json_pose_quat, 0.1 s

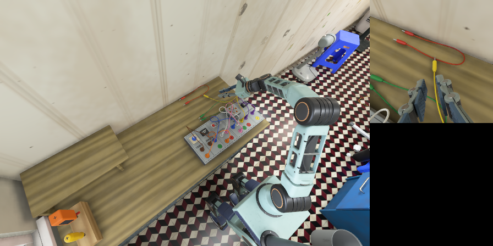R 631 -211 111, 60 30 -74, 62 -76 20, 20. Base. Camera 248 396 952, 36 -30 -88, -58 -81 4
{"arm": {"position": [0.631, -0.211, 0.111], "rotation": [0.030, -0.865, -0.348, -0.360], "gripper": 0.020}, "base": [0.000, 0.000, 0.000]}

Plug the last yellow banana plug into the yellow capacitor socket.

{"arm": {"position": [0.643, -0.210, 0.083], "rotation": [0.072, -0.876, -0.251, -0.405], "gripper": 0.019}}
